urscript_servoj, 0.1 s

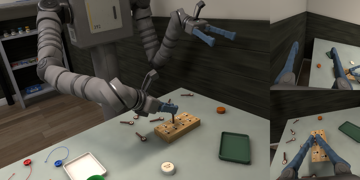R joints 56 21 -55 55 -96 86 -105, 635 -21 871, -7 84 -54, 100 9 0, 5. L joints 11 4 3 135 25 -87 31, 588 286 1053, 96 8 -28, 9 -99 4, 124. Camera 1188 -444 1274, -81 42 -41, 50 86 -12
servoj([0.9845, 0.3634, -0.9579, 0.9632, -1.6788, 1.4934, -1.8377]) # right
rq_move(246) # right
servoj([0.1939, 0.0679, 0.0518, 2.3628, 0.4425, -1.5173, 0.5485]) # left
rq_move(0) # left

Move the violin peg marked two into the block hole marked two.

servoj([0.9775, 0.3556, -0.9602, 0.9427, -1.6761, 1.4881, -1.8560]) # right
rq_move(255) # right
